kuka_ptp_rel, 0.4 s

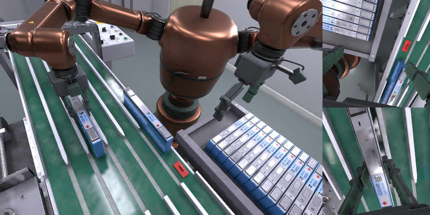R joints 108 81 -96 75 -70 89 -31, 639 -417 90, -2 0 -100, -71 71 1, 31. L joints 123 53 -77 91 119 -99 112, 625 92 233, 0 0 -100, 71 -71 0, 138. Torso joints 249. Camera 1016 -113 577, -70 -2 -71, -15 98 11

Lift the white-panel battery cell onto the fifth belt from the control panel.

R: PTP_REL {A1 1.68, A2 -0.15, A3 -0.34, A4 -1.15, A5 0.41, A6 1.63, A7 -0.57}
R: GRIP(0.0)
L: PTP_REL {A1 -0.05, A2 -0.06, A3 -0.03, A4 -0.07, A5 -0.05, A6 0.01, A7 -0.03}
